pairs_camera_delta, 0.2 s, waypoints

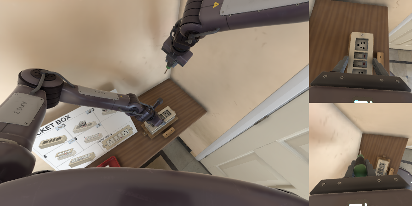R 75 -186 608, -11 12 99, 77 64 1, 29. L 30 88 786, 40 22 89, 61 66 -44, 74. Base. Head 4 57. Camera 776, 0 -55 -84

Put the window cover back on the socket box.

R: position x=+0 y=+0 z=+0 grip=-29 | L: position x=-1 y=+3 z=+5 rotation rx=+0.1 ry=+0.0 rz=+0.0 grip=-3 | base forward=+0 left=+0 turn_left=+0.0
